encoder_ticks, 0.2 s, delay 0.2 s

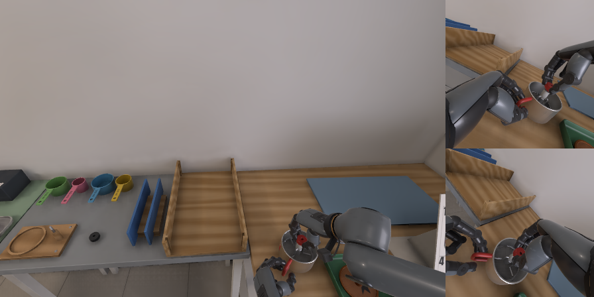R joints 27 79 -56 132 36 -44 46, 483 -182 93, 0 0 -100, 87 48 0, 16, tips 16 30 123, 25 62 124, 6 65 124, -14 42 56. L joints 12 13 -80 94 -53 -73 161, 415 -137 44, 57 -65 -50, -75 -66 1, 18, tips 17 -30 123, 25 -64 125, 6 -64 124, -13 -40 67. Torso joints 719. Base. Camera 137 9 650, 81 8 -59, 10 -99 0
2352,2950,1406,3548,2454,1551,2573,16,16,30,123,25,62,124,6,65,124,-14,42,56,2184,2200,1143,3121,1442,1223,3881,18,17,-30,123,25,-64,125,6,-64,124,-13,-40,67,719,0,0,2048

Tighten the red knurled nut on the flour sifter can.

2315,2797,1419,3555,2235,1195,2977,1,22,65,107,24,45,117,6,45,115,-13,42,57,2184,2200,1143,3122,1442,1222,3881,18,17,-29,123,25,-64,124,6,-64,124,-13,-40,67,719,0,0,2048
